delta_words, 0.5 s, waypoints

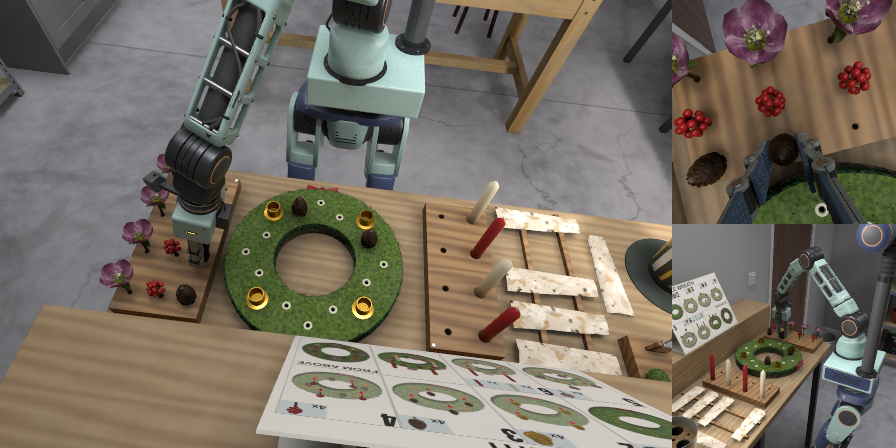R -217 683 378, -21 98 2, 11 0 99, 31. Base. Camera 716, 6 83 55, 100 -7 0

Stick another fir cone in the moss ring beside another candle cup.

R right 10 up 50 tipaway 0 close 6
